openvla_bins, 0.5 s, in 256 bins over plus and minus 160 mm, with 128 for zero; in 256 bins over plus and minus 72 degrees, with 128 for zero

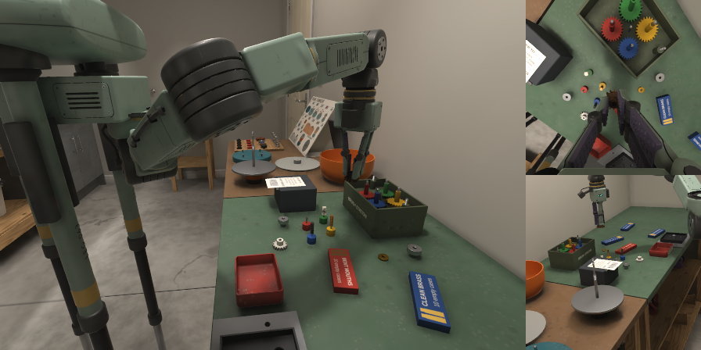R 205 -15 609, 3 94 34, 78 19 -60, 13. Base. Camera 382, -2 -94 -35

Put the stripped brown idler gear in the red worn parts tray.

54 159 82 128 128 128 1 128 128 128
